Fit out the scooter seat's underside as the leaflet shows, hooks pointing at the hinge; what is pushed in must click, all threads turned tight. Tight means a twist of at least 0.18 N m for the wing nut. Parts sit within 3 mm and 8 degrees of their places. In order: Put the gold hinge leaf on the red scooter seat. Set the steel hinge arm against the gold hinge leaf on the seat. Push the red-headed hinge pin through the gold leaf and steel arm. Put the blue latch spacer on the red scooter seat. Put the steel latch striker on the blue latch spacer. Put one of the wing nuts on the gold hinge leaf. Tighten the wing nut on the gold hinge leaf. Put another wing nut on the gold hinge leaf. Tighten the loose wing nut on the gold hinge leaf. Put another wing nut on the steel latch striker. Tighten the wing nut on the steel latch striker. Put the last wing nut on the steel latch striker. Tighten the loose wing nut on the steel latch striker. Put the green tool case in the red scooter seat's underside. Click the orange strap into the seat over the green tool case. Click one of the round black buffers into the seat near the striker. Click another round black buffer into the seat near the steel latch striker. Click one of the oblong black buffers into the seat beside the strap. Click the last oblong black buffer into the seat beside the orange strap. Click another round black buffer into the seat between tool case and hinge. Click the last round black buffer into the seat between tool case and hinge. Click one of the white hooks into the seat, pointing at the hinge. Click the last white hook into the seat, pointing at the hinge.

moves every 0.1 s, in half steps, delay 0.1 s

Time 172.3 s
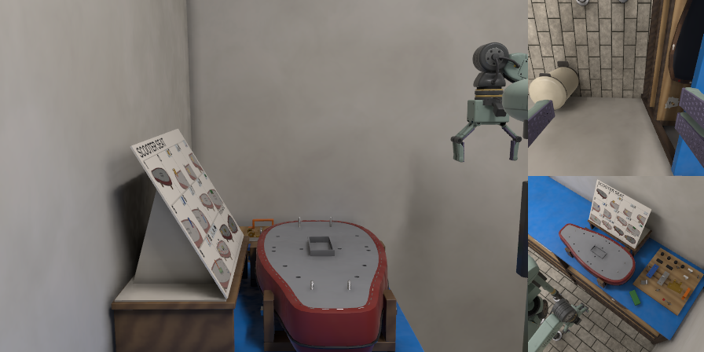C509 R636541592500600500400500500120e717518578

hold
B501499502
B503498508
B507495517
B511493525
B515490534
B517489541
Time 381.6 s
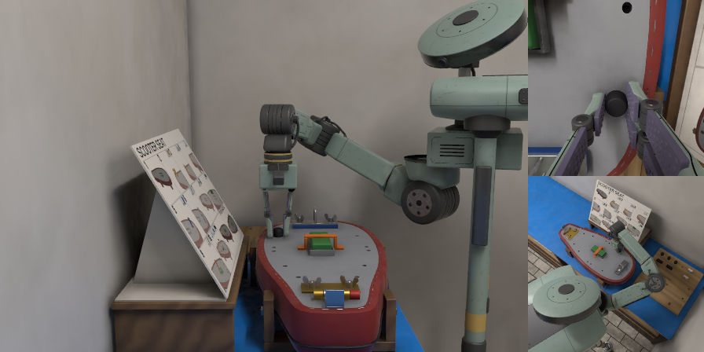C509 R508574565499600500400499501022e539529648

R500524500
R500530500
R501534502
R498502501
hold
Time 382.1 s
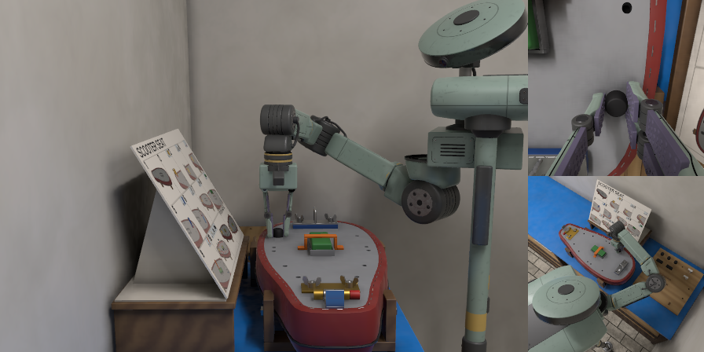C509 R508575565498600500400498501022e539529648

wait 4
R500500500
R500498500
hold
hold
R500498500499500498512
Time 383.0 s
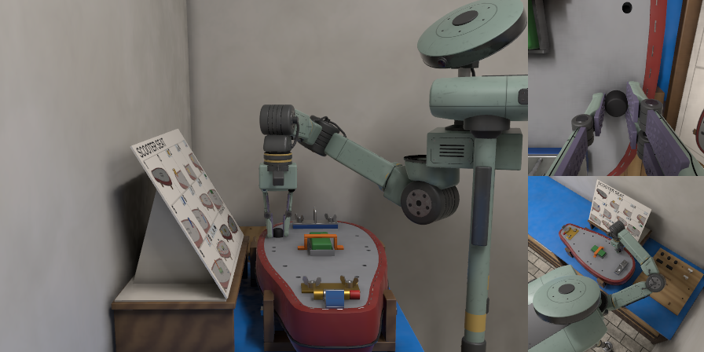C509 R508575564499600500400499501022e539529648

hold
hold
hold
hold
hold
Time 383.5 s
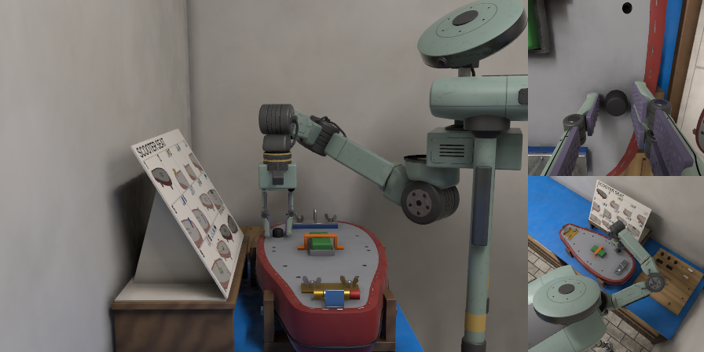C509 R508574564500600500400500501034e539529648

R501486502
R497462505
R486448526
R468450558
R454460583
R447464591
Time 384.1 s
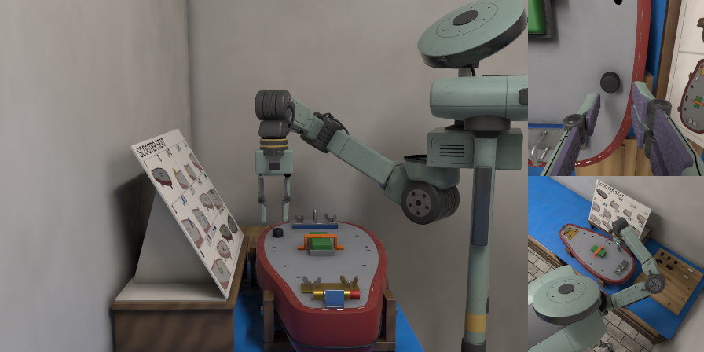C509 R505566570500600500400500501034e542527650

R448466592
R447468595
R448486592
R447516591
R450542586
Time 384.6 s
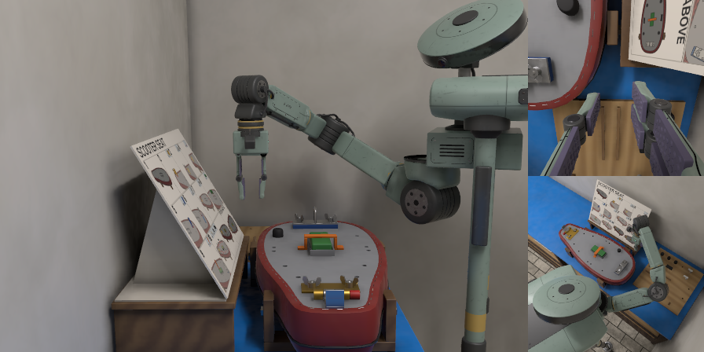C509 R492558594500600499400500501034e548529657

R452552583e517520526
R452554585e523506523
R450554586502502501500
R450554586
R450556584
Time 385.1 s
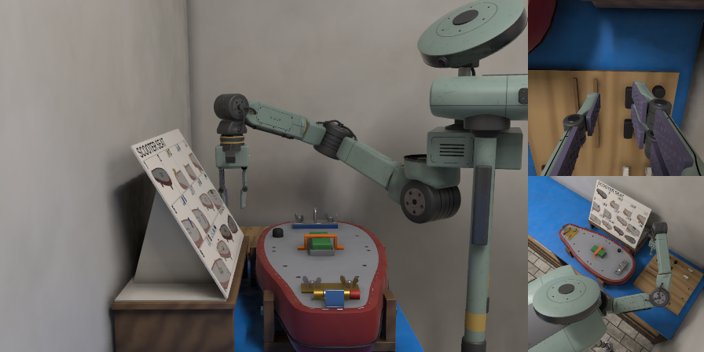C509 R479570616500600500400500502034e551535664

R452556585
R452554585
R452554585
R450554584
R456548576
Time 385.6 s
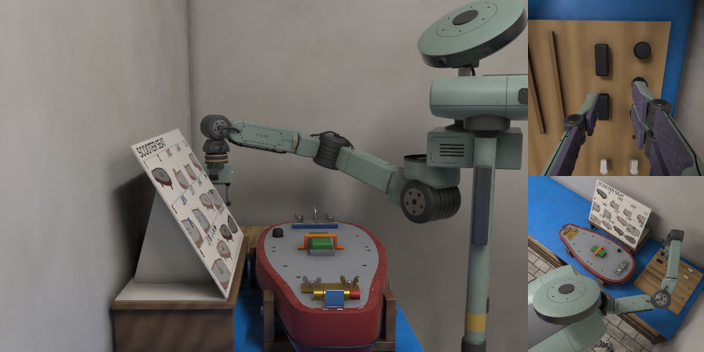C509 R467584638500600500400500502034e550543666

R464540561
R475526538
R488512516
R497502503
hold
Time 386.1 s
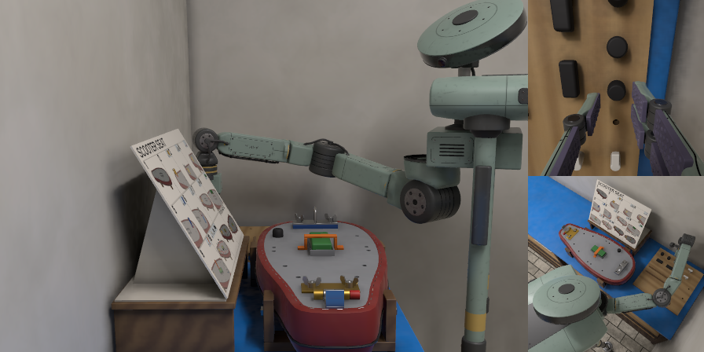C509 R459593651500600500400500502034e547548665

hold
R499514498498502501500
R499528498
R500536500
R500534500
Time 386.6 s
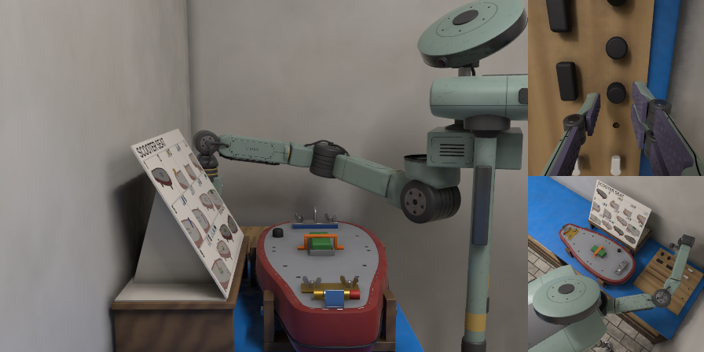C509 R459595651500600500400500503034e547549665

R500526500
R500520500
R500510500
R500504500
hold
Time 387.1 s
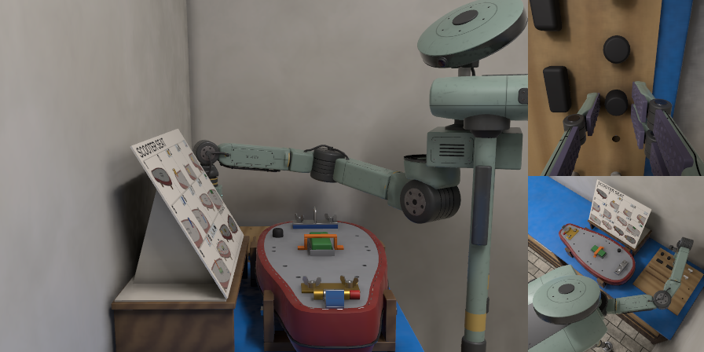C509 R459601651500600500400500503034e548552666

R500500500500500500476
hold
hold
hold
hold
hold
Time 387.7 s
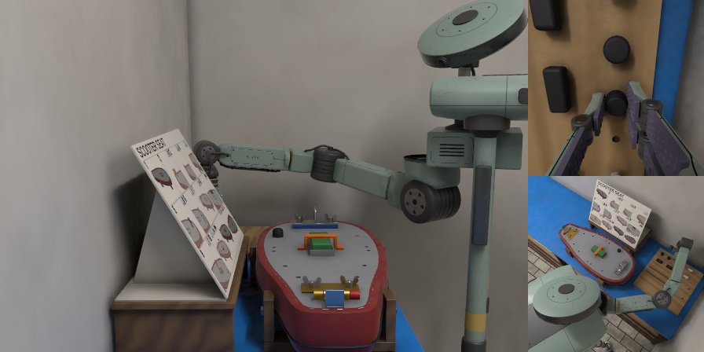C509 R459601651500600500400500503022e548552666

hold
hold
hold
hold
R505476497
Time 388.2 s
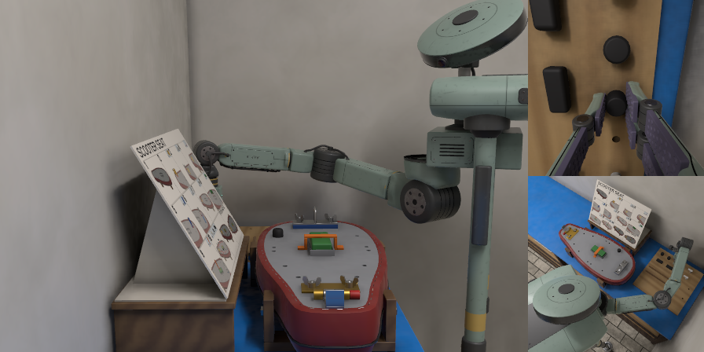C509 R459601651500600500400500503021e548552666

R514454492
R543444476
R572454458
R586460450
R589460447
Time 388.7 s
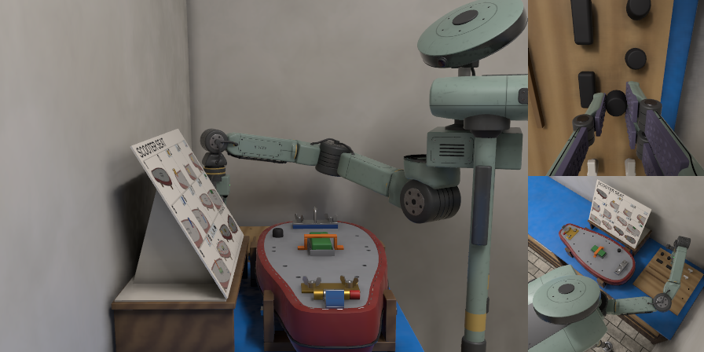C509 R467592646499600500400499503021e554547670

R591460447
R591460447
R589462447
R589460445499502496500
R587458444
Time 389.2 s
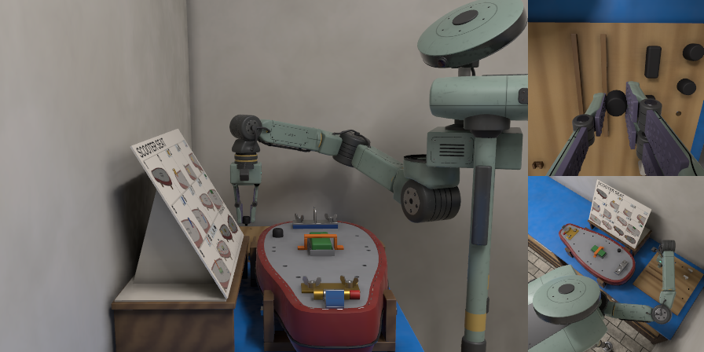C509 R490582633499600500400499503021e568541676

R586458442
R584456443
R582456441
R583454437
R580456435
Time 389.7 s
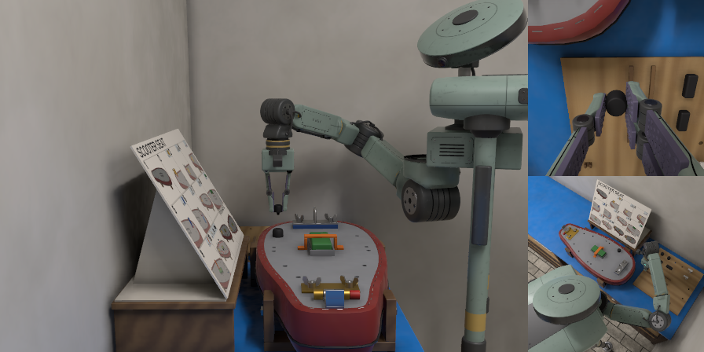C509 R512571619499600500400499504021e577534677

R579456431
R577458430
R572458427
R569458424498502499500
R567476416e476468473
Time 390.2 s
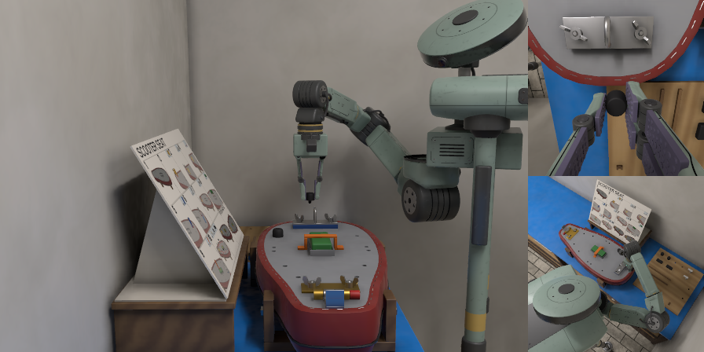C509 R531560602500600501400500504021e580524673

R563500411e449486472
R556520408e417506466
R550528406e399512456
R543540406e394512445
R538548409e392516436
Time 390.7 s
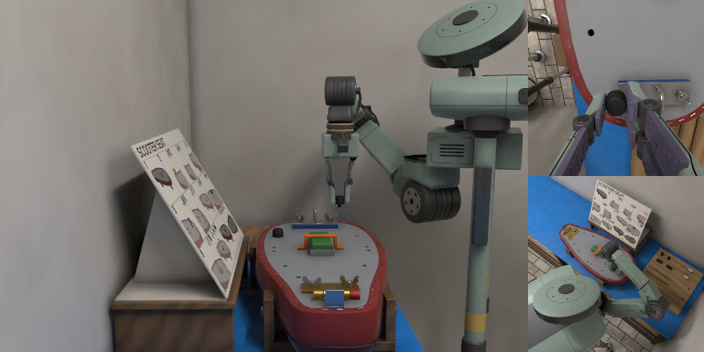C509 R547560579500600501400500505021e566520665

R530548428e404526441
R518540452498502501500e430528456
R510526475e461522477
hold
hold
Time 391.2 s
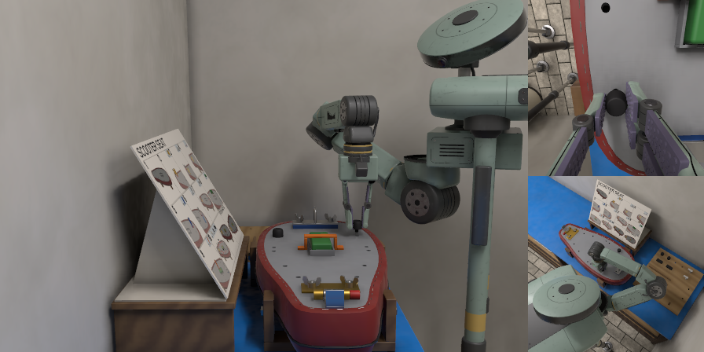C509 R553571564500600500400500505021e546525652

hold
hold
R499504498
R499506498498500501500
R499510498
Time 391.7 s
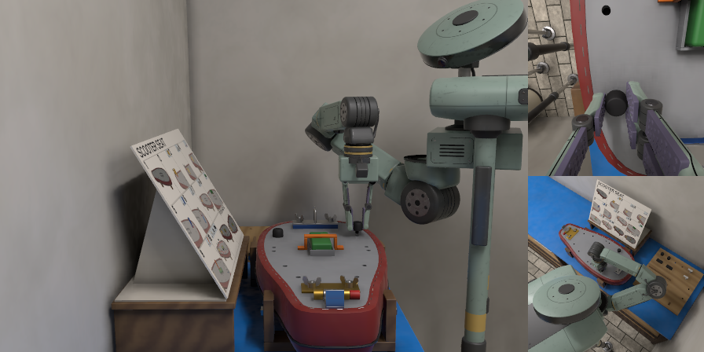C509 R553571563500600500400500506022e545525652

R500510500
R500510500
R500510500
R500510500
R500512500
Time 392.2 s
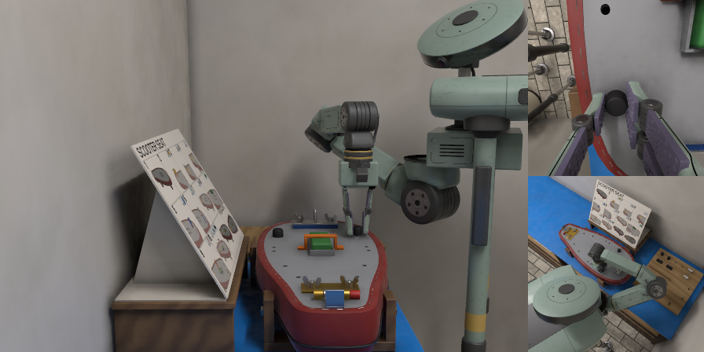C509 R553574563500600499400500506022e545526653

R500512500
R500514500
R500518500
R500524500
R500526500
R500530500
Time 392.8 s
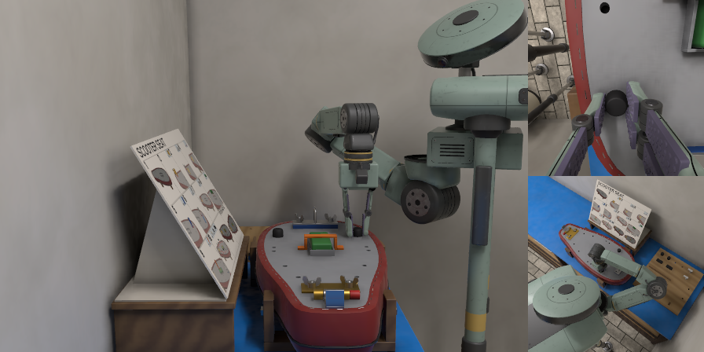C509 R553574563499600499400499506022e545527653

R500502500
hold
hold
hold
hold
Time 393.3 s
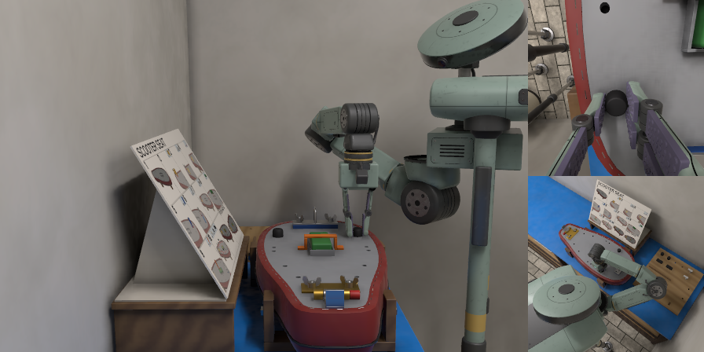C509 R553574563499600499400499506022e545527653

hold
R499500498
R499498498
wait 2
R500498500500500500512
hold
R500498500
hold
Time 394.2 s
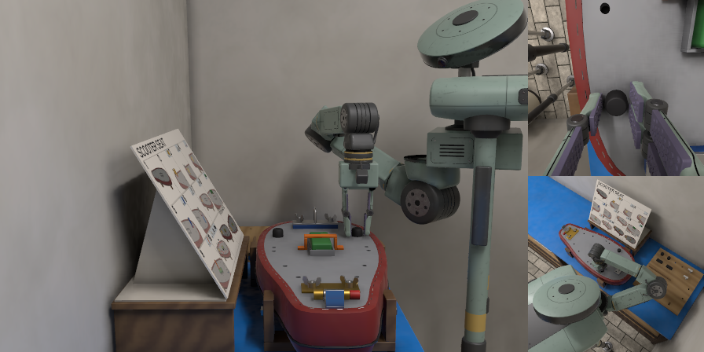C509 R553574563499600499400499506033e545526653

hold
hold
R498486501500500500497
R495460505
R481444522
R457442547
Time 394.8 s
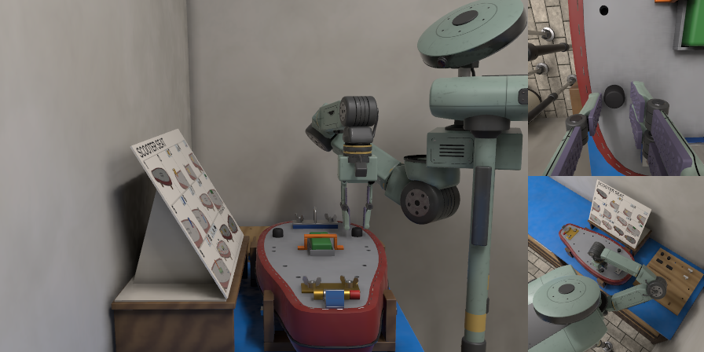C509 R553569564499600499400499505031e546526653

R435450567
R427458577
R424468580502498499500e543514544
R423480583e561494542
R423496583e564488539
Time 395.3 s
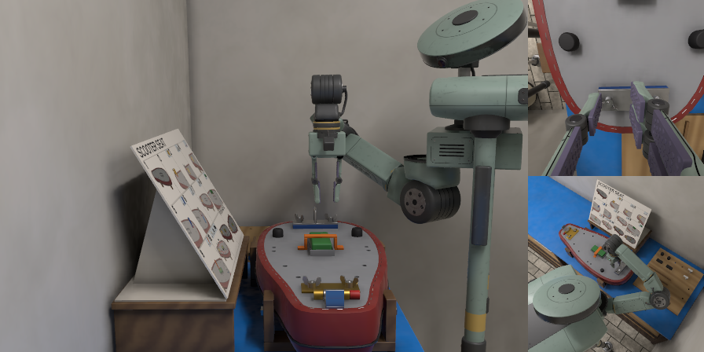C509 R536558582500600499400500505031e552532663

R423512583e561492534
R424528580e540508527
R424540580e535512524
R425548578502498501500e528512519
R427550577e519518518
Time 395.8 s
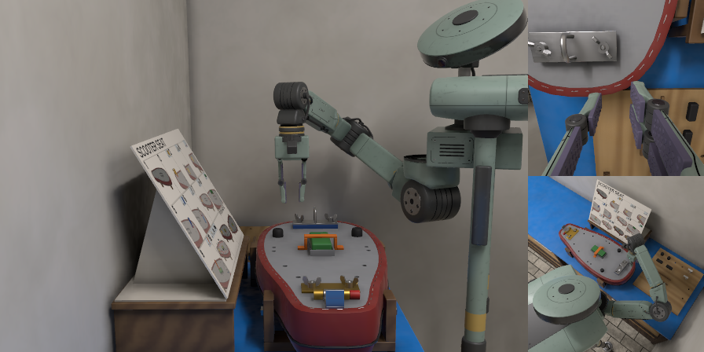C509 R517563602501600499400501505031e565532671

R427552575e508526514
R427552575e511510510
R427550575e508506506
R429548577e497518505
R427550575501498502500e485532504
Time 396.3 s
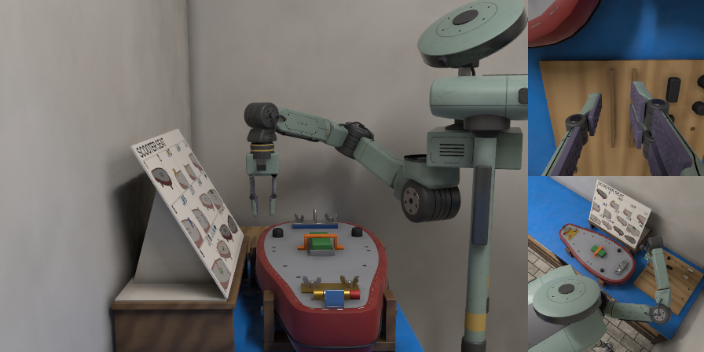C509 R498576621501600500400501504031e568535674

R427550575
R427550575
R427552575
R433548567
R446538556
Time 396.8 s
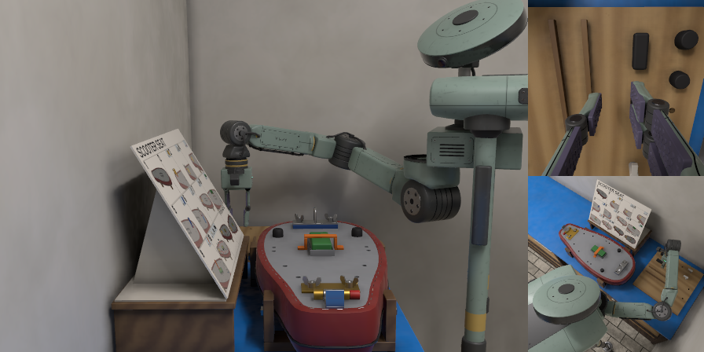C509 R480588641501600499400501503031e563544674

R464526536
R482512517
hold
hold
hold
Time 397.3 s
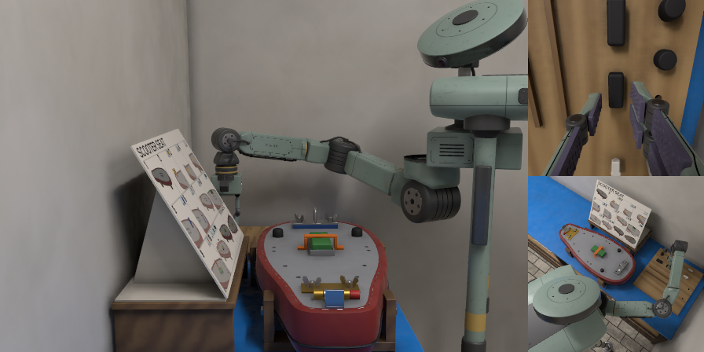C509 R474592647500600500400500503031e559547673

R499514498
R499528498
R500538500
R498536501
R498528501
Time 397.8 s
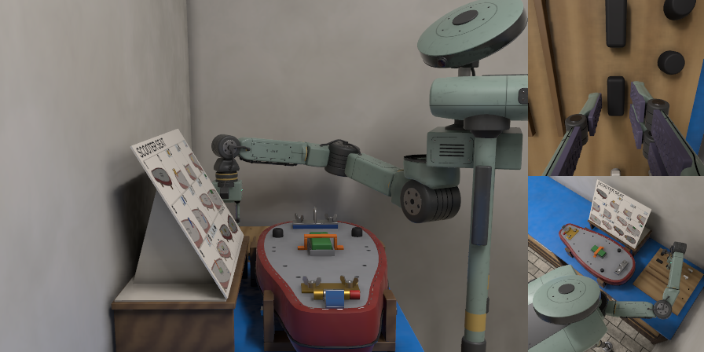C509 R474598647500600500400500503031e559549674

R500520500
R500510500
R500504500
hold
R500500500500498500478
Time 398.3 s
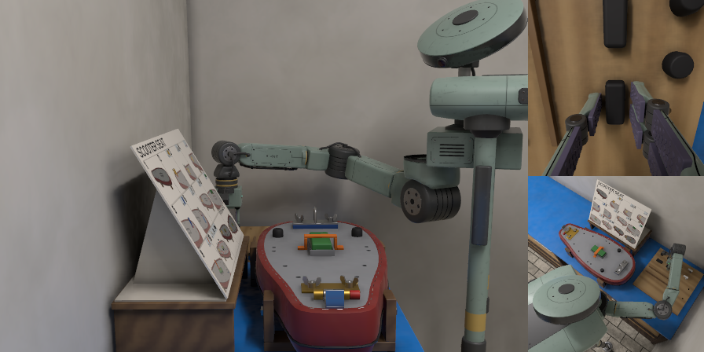C509 R474602647500600500400500503031e559551674

hold
hold
hold
hold
hold
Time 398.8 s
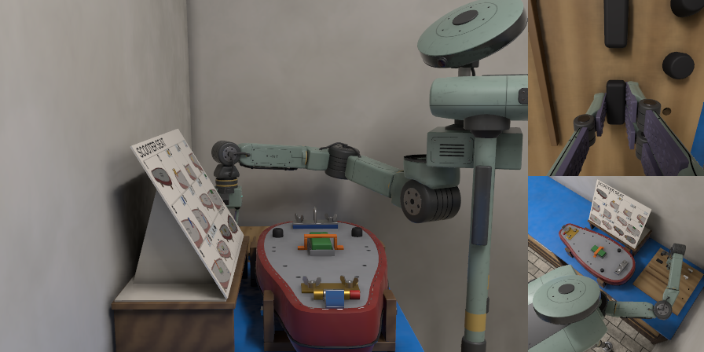C509 R474602647500600500400500502019e559551674

hold
hold
hold
hold
R502476493
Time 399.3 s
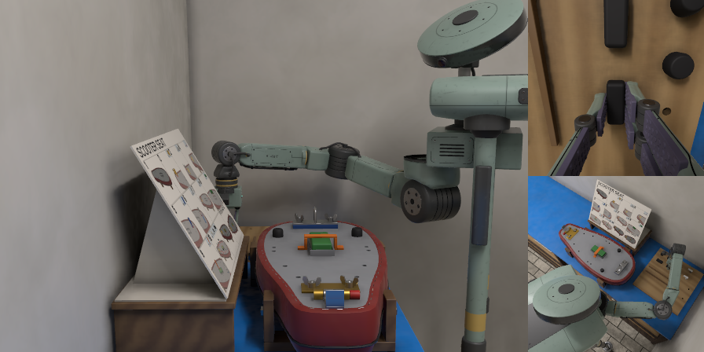C509 R474602647500600500400500502018e559551674

R510450483
R526438456
R540442432
R548448415
R549448412
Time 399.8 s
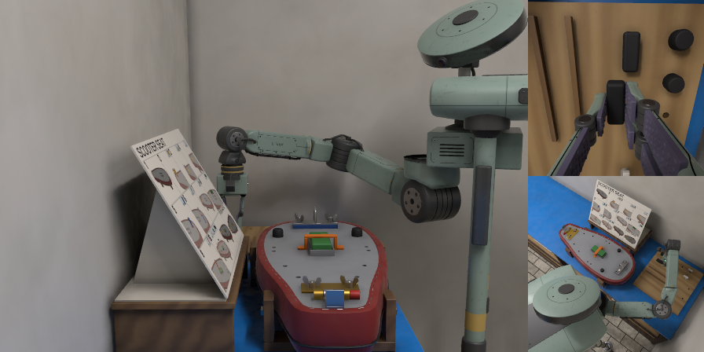C509 R479589637499600500400499502018e561545674

R547448413
R545446412
R544446408
R542446410
R540446409
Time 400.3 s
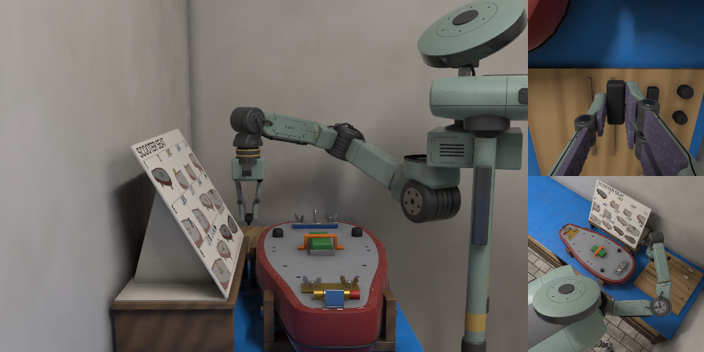C509 R491576614500600500400500502018e560536670

R537450407
R535460400
R532472396
R529478391
R525482392e448486444
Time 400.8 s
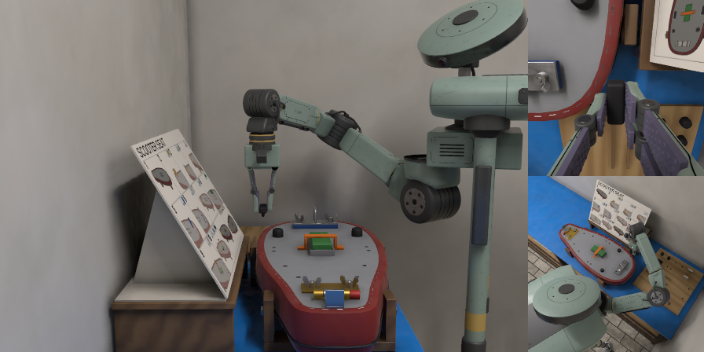C509 R501565589500600500400500502018e554526661

R520488389e436502438
R516494388e438498430
R510502388e445492424
R509510386e435512420
R504520389e437520417
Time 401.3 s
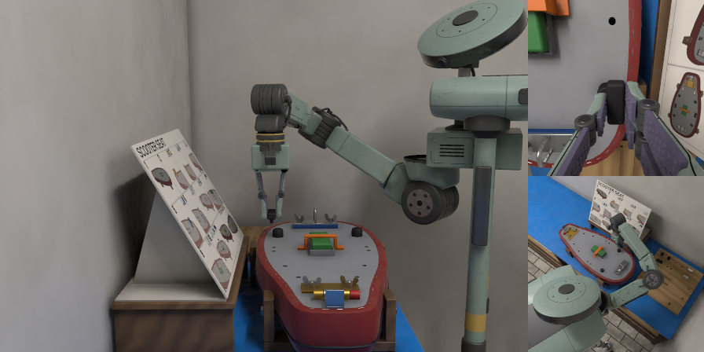C509 R505564560500600501400500502018e539523644

R501528396e450512420
R501532419
R502532444
R499522471
hold
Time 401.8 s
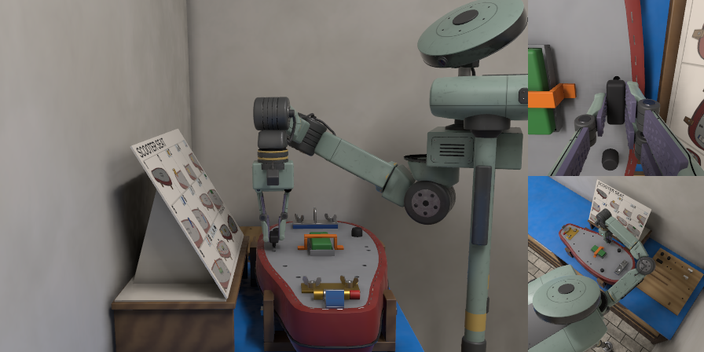C509 R506571539500600500400500502018e528526625

hold
hold
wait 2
R500502500
R501504502
R501508502
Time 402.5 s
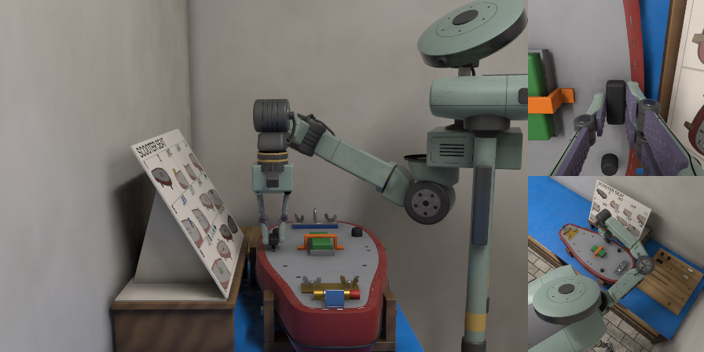C509 R506571539500600500400500502019e527527625

R500510500
R500512500
R500512500
R500512500
R500512500
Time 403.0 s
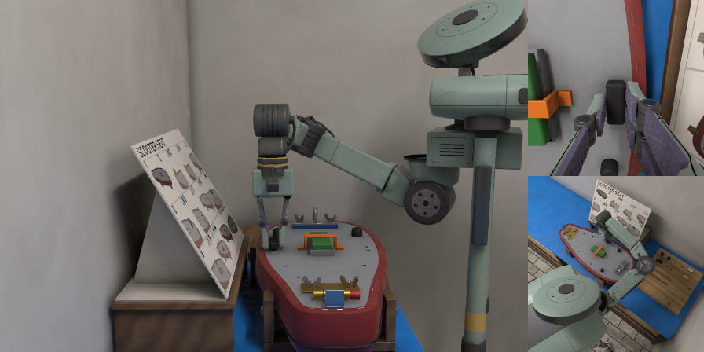C509 R506574539500600500400500502019e527528625

R500514500
R500518500
R500522500
R500528500
R500530500
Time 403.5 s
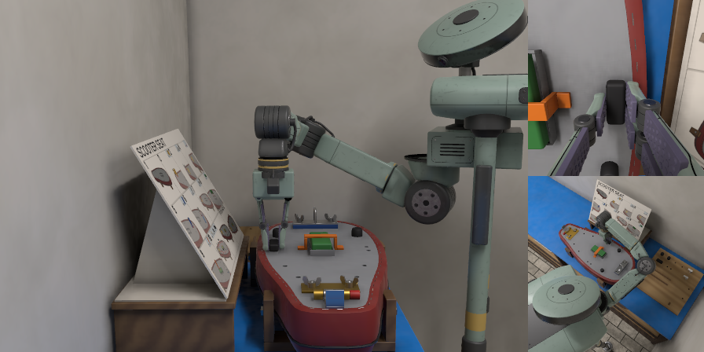C509 R506575539499600500400499502019e527528626

R500536500
R498502501
hold
hold
hold
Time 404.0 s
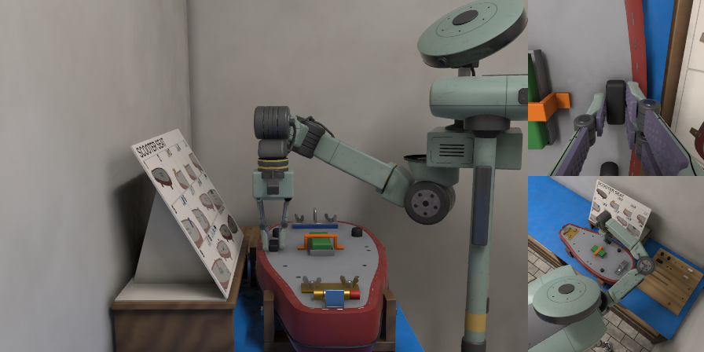C509 R506575539500600500400500502019e527528626

hold
hold
R500500500
R500498500
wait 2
R500498500500500500512
hold
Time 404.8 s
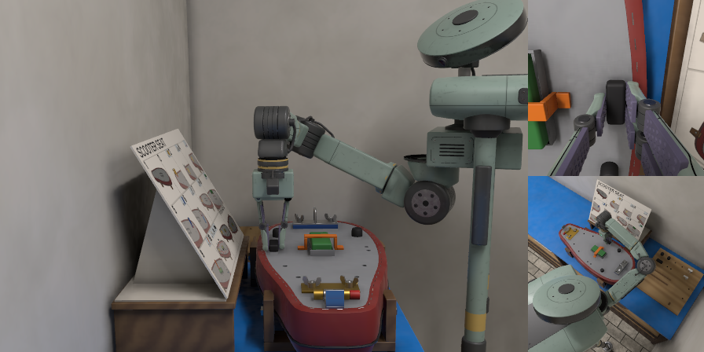C509 R506575539500600500400500502019e527528626

hold
hold
R499488504
R499464513
R501454541
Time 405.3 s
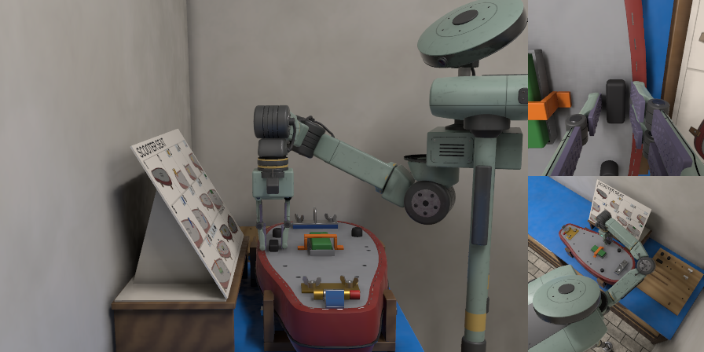C509 R505574539500600500400500502031e527527626

R500466579
R494482609
R490488617
R486488620
R481490615
